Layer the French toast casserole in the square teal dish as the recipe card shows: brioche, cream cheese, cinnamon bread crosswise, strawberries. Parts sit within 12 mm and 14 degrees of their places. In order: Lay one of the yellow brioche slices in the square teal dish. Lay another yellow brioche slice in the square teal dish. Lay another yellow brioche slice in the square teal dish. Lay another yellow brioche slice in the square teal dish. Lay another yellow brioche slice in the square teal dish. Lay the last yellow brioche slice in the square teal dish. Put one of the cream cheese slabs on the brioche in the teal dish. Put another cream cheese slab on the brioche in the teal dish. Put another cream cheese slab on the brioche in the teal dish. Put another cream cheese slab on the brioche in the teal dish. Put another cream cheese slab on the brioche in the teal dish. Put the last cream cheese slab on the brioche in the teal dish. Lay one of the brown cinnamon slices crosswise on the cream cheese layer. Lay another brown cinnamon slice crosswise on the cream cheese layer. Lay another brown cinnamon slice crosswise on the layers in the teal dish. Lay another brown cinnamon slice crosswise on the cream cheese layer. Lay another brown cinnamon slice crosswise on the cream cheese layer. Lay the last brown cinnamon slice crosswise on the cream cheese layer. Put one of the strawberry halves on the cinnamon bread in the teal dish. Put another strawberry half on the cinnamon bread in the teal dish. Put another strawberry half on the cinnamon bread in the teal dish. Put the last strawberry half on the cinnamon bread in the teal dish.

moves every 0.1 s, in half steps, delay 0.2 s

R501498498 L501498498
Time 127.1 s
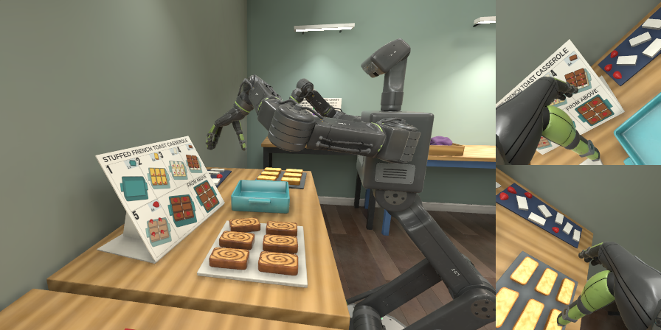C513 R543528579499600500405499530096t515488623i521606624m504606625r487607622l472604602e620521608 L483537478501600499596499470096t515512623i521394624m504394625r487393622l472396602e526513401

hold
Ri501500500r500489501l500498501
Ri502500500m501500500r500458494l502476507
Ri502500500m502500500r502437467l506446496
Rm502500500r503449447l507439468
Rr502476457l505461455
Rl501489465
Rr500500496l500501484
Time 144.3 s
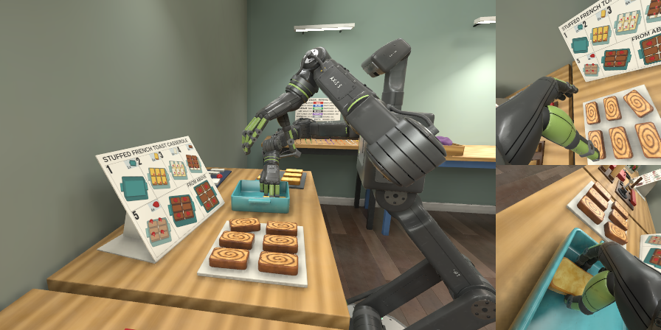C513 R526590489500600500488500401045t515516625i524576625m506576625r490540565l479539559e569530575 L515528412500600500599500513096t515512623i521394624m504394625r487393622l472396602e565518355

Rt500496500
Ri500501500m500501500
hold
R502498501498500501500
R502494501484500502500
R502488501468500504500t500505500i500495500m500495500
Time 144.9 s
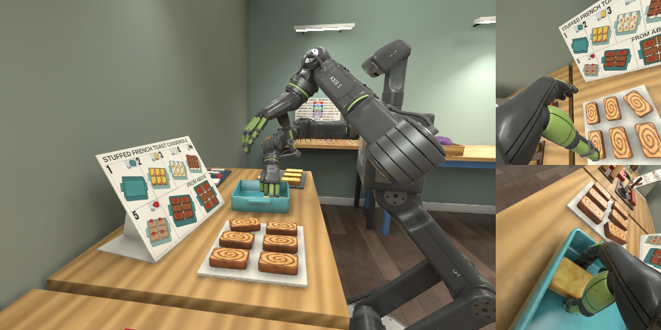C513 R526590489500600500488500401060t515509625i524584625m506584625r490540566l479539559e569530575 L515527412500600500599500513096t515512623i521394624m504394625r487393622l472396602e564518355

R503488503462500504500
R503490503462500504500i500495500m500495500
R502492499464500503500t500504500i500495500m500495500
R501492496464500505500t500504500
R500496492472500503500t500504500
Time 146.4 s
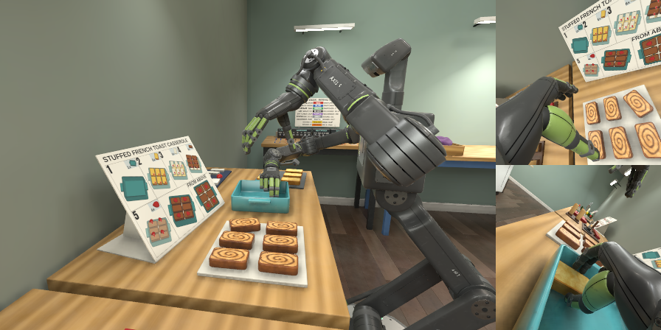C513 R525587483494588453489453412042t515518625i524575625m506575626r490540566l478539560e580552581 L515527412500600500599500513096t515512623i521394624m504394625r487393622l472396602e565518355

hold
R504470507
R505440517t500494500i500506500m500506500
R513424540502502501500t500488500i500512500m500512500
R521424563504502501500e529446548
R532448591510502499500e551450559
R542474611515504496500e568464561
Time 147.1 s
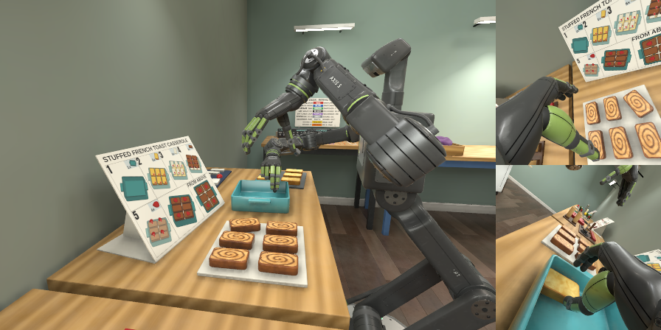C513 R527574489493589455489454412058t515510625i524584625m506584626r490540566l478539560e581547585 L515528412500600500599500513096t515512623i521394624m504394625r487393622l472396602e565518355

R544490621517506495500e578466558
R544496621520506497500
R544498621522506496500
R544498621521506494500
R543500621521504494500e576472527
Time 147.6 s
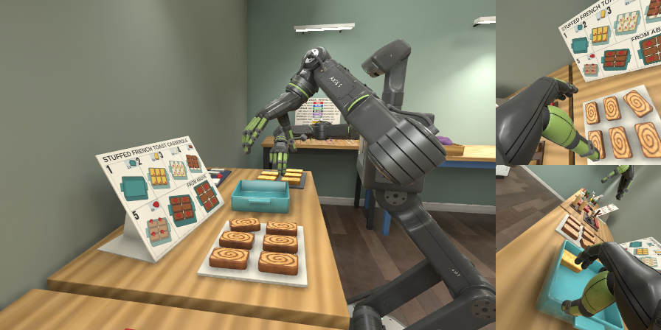C513 R538569521493595469483468407066t515506625i524587625m506587625r490540566l478539560e601536601 L515527412500600500599500513096t515512623i521394624m504394625r487393622l472396602e565518355

R542500619522504496500
R544502621521506494500
R544506621521506494500
R542512617519504495500
R538520610517504495500
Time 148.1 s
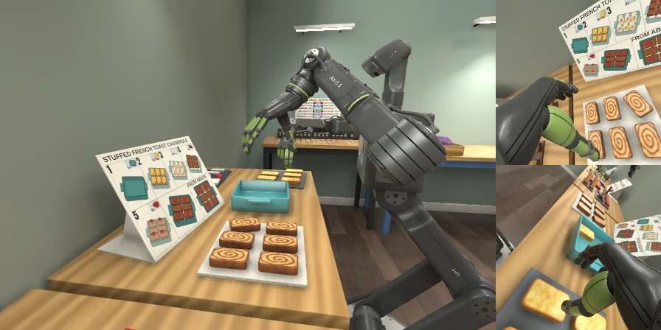C513 R550570554496599488476488404066t515506625i524587625m506587625r490540566l478539560e623529608 L515527412500600500599500513096t515512623i521394624m504394625r487393622l472396602e565518355

R528534582512504497500
R519542549507502496500
R510528520
R502508506
hold
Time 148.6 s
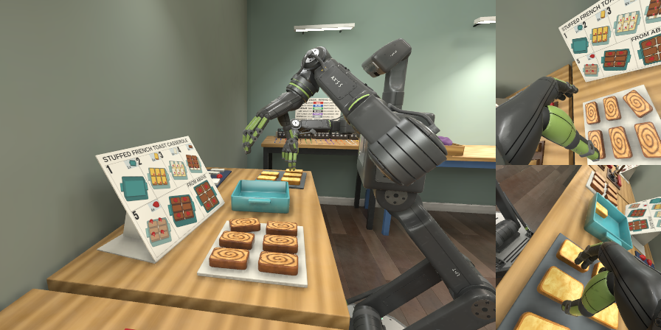C513 R558578577500600499473499404066t515506625i524587625m506587625r490540566l478539560e635529609 L516527412500600500599500513096t515512623i521394624m504394625r487393622l472396602e565518355

hold
hold
hold
R499498498
hold
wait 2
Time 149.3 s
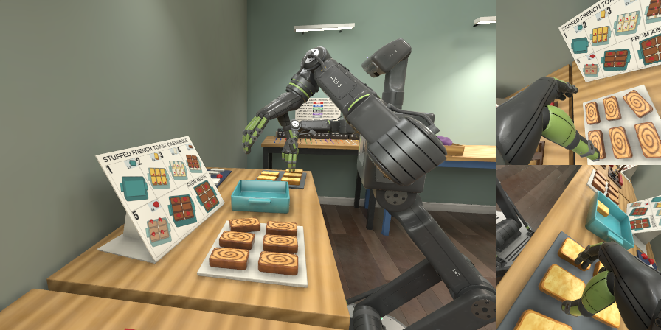C513 R558578577500600500473500404066t515506625i524587625m506587625r490540566l478539560e635529609 L515527412500600500599500513096t515512623i521394624m504394625r487393622l472396602e565518355

R504522499
R504544499
R504548501
R502542501
R502524499e498498501
R502506499
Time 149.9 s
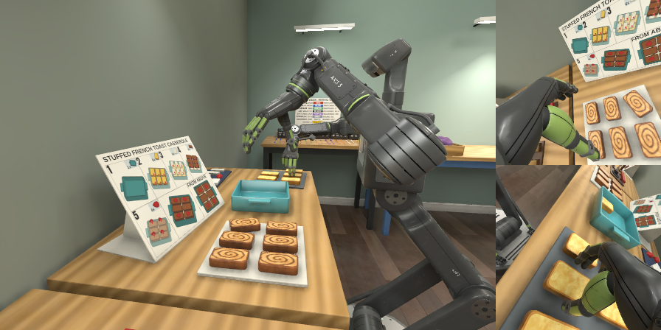C513 R558585577500600500473500404066t515506625i524587625m506587625r490540566l478539560e635531609 L515527412500600500599500513096t515512623i521394624m504394625r487393622l472396602e565518355

hold
Rt500505500i500494500m500494500
Rt500511500i500488500m500488500
Rt500511500
Rt500503500i500495500m500495500
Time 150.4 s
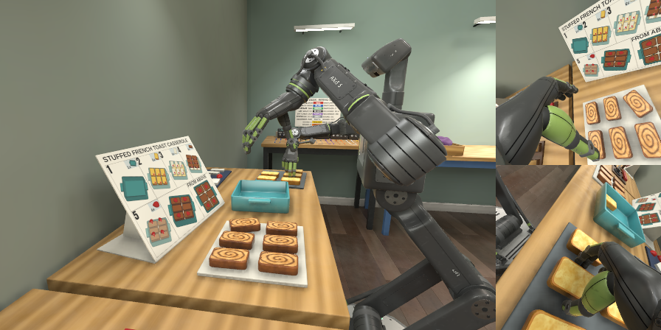C513 R559589577500600500473500404064t515507625i524586625m506586626r490540566l478539560e635530609 L515527412500600500599500513096t515512623i521394624m504394625r487393622l472396602e565518355

Rt500503500i500498500m500498500
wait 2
Ri500498500m500498500r500500499l501500499
Rm500497499r500500498
Rl500500498
Rt500503499
Ri500498500m500498500r500500499
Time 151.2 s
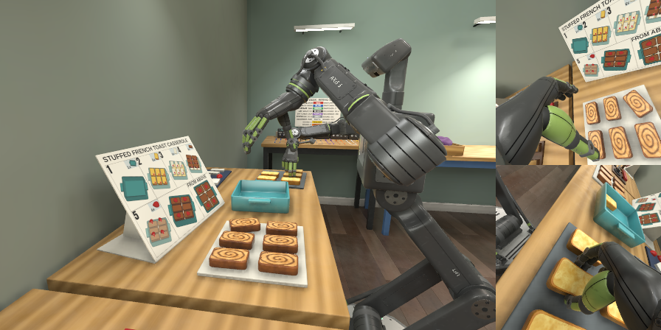C513 R559589577500600500473500404046t515515625i524576625m506576626r490540566l479539559e635530609 L515527412500600500599500513096t515512623i521394624m504394625r487393622l472396602e565518355

hold
hold
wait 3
R500494500
R499486498
R498464492
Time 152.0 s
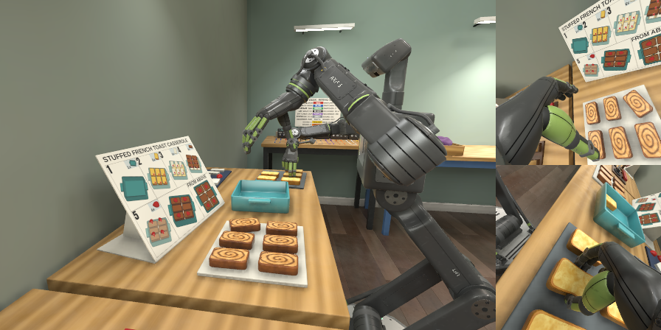C513 R559589577500600500473500404044t515516624i524575626m506575625r490540564l478539558e635530609 L515527412500600500599500513096t515512623i521394624m504394625r487393622l472396602e565518355

R493442483
R481432453502498499500
R466432420502494499500
R458448395500492500500
R453466384500492500500e412492488
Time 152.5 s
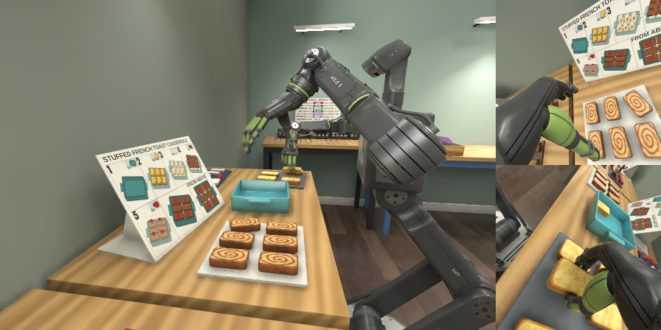C513 R557580574500600500473500404044t515516624i524575626m506575625r490540564l478539558e632529609 L515527413500600500599500513096t515512623i521394624m504394625r487393622l472396602e565518355

R452478380500492500500
R452484380500492500500
R452490380498492501500
R452492380499492502500e395496449
R453498384501492502500e402492443
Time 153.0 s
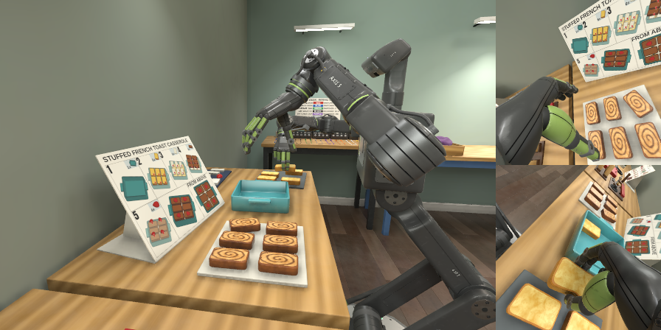C513 R543569541501600501481501402044t515516624i524575626m506575625r490540564l478539558e607528604 L515527412500600500599500513096t515512623i521394624m504394625r487393622l472396602e565518355

R457506391501494502500e411494439
R467520416
R480528447499498502500
R492520477
hold
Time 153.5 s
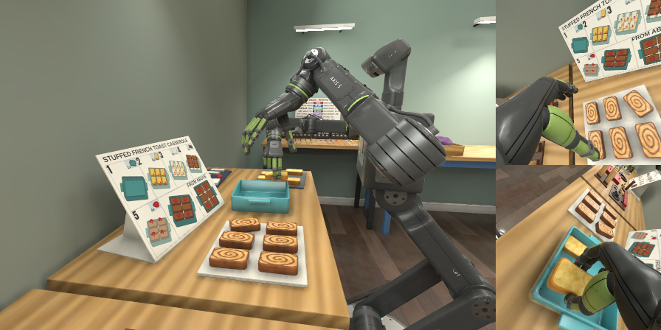C513 R530570511501600501487501401044t515516624i524575626m506575625r490540564l478539558e581527589 L515528412500600500599500513096t515512623i521394624m504394625r487393622l472396602e565519355

hold
hold
hold
hold
hold
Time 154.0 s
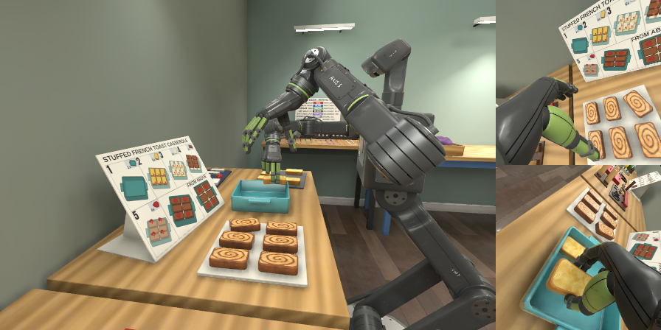C513 R529573508500600501488501401044t515516624i524575626m506575626r490540564l478539558e579529587 L515527412500600500599500513096t515512623i521394624m504394625r487393622l472396602e565518355

R503498503
hold
hold
hold
hold
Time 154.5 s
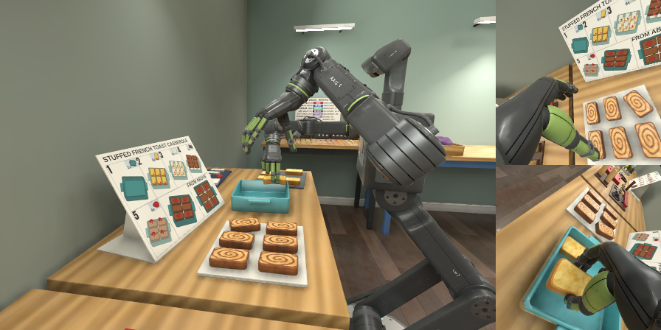C513 R529573508500600501488501401044t515516624i524575626m506575626r490540564l478539558e579529587 L515527412500600500599500513096t515512623i521394624m504394625r487393622l472396602e565518355

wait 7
R504518501499500498500
R504540501
R503554503
R503558503
R502550501
R502536501e502512499
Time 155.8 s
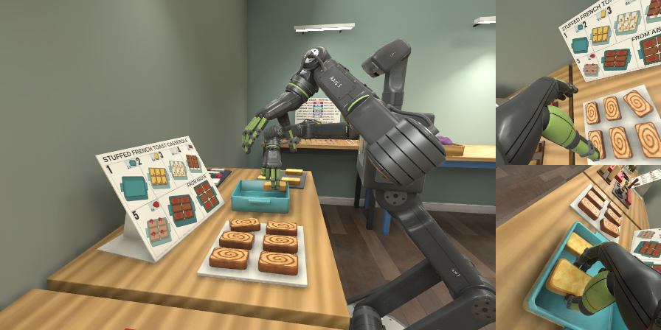C513 R529579508501600500488501401044t515516624i524575626m506575626r490540564l478539558e579533587 L515527412500600500599500513096t515512623i521394624m504394625r487393622l472396602e565518355

R502518499t500501500i500501500m500501500
Rt500496500i500506500m500506500r500500501l501500501
Rt500494500i500509500m500509500r500500502l501500502
Rt500494500i500508499m500508499
Ri500504500m500505500l500500501
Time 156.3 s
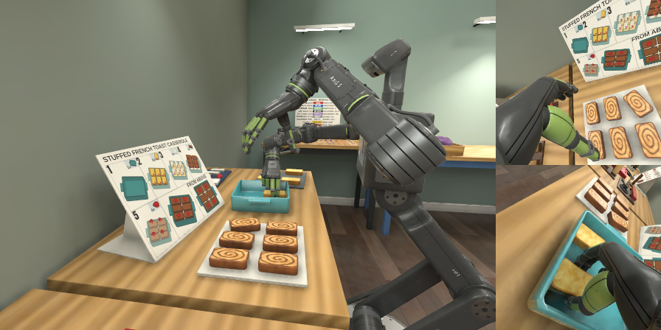C513 R529590508501600500488501401045t515515624i524576626m506576626r490540564l478539558e580537587 L515527412500600500599500513096t515512623i521394624m504394625r487393622l472396602e565518355

Rm500502500
hold
R502498501502500499500t500501500
R502494501514500498500t500501500
R502488501531500498500t500506500i500496500m500495500
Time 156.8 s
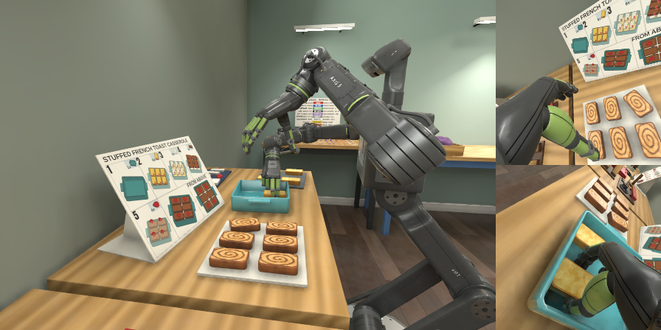C513 R529590508501600501488501401061t515509624i524584626m506585625r490540566l479539560e580537587 L515527412500600500599500513096t515512623i521394624m504394625r487393622l472396602e565518355

R502486501536498497500
R502488501536498497500t500505500i500495500m500495500
R501490504534500497500i499499500m500499500
R502492508531502498500t500502500i499499500m500499500r500500499l500500499
R504496515516500498500m500499500r500500498l500500498
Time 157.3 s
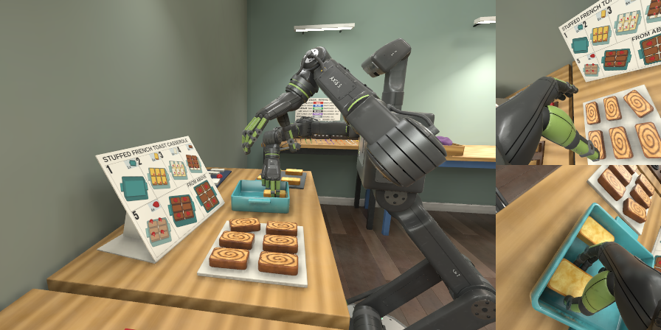C513 R529587509504596529489529405050t515514624i524580626m506580625r490540566l479539560e572529580 L515528412500600500599500513096t515512623i521394624m504394625r487393622l472396602e565518355

R505498519t500499500r500500501l501500500
R506498513500500500500t500499500i500498500m500499500r500500501l500500501
hold
hold
hold
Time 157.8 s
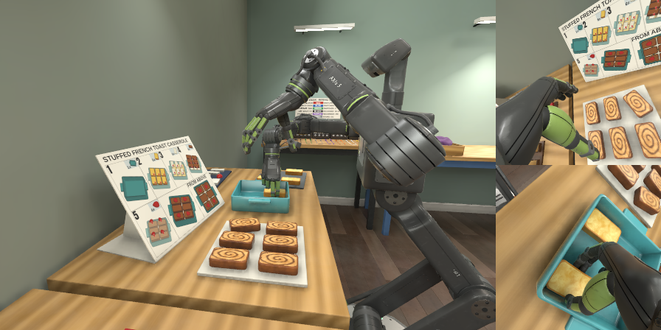C513 R530587512505592538489539409048t515516624i523579626m506579625r490540566l479539559e570525577 L515527412500600500599500513096t515512623i521394624m504394625r487393622l472396602e564518355

R501472496e497482495
R501442496t500494501i500506500m500505500e499462496
R510424514498500501500t500491500i500509500m500509500
R521426542496502501500
R534446580490504503500m500504500
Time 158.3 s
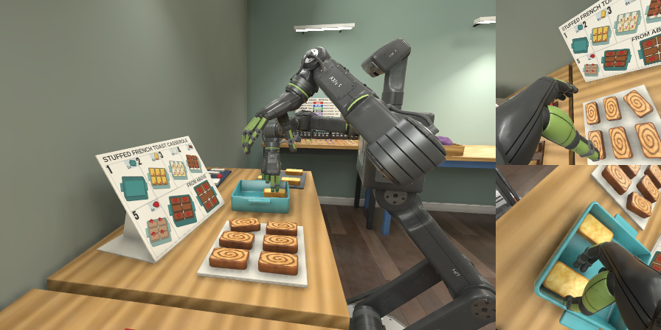C513 R530579512505592538489539408054t515512625i523581626m506581626r490540566l478539560e570521577 L515528412500600500599500513096t515512623i521394624m504394625r487393622l472396602e565518355

R544476610488504501500
R547492624485504500500e604516588
R549496623484504500500e614514577
R549498622482506503500
R548500620484506502500
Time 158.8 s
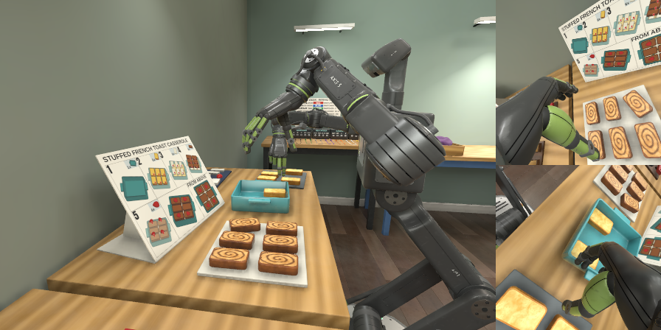C513 R540569537504596528485529405066t515506624i523587626m506587625r490540566l478539560e590519596 L515527413500600500599500513096t515512623i521394624m504394625r487393622l472396602e564518355

R546498620484506502500
R547500622484506500500
R547502622484504502500
R547506622484504502500e581504509
R546512618486504502500e565500503
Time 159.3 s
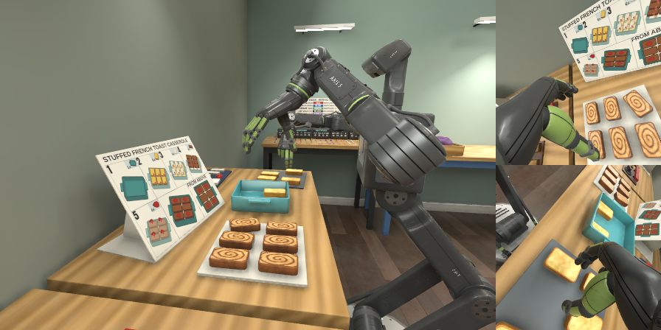C513 R553570570502599512479512403066t515506624i523587626m506587625r490540566l478539560e622525608 L515527412500600500599500513096t515512623i521394624m504394625r487393622l472396602e565519355

R543520607490504503500
R533532576494504502500
R518538545496502501500
R508526521
hold
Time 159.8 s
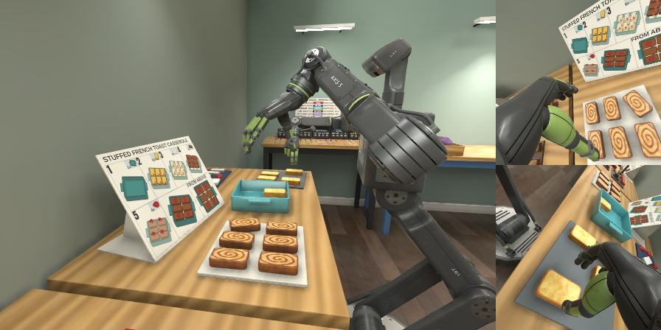C513 R564576597500600500476500403066t515506624i523587626m506587625r490540566l478539560e639526609 L516527413500600500599500513096t515512623i521394624m504394625r487393622l472396602e565518355

hold
hold
hold
hold
R499498496
hold
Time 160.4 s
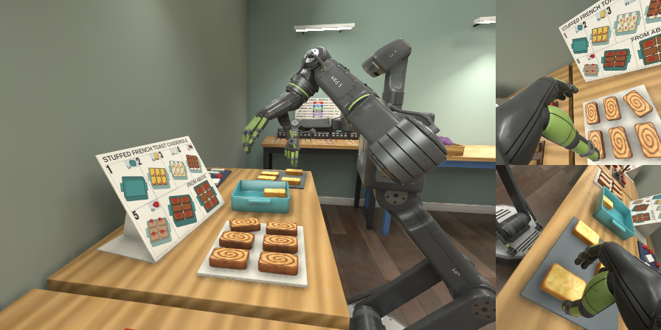C513 R564578598500600500476500403066t515506624i523587626m506587625r490540566l478539560e639527609 L515527412500600500599500513096t515512623i521394624m504394625r487393622l472396602e565518355

hold
hold
R502520499
R502542499498500499500
R502548499
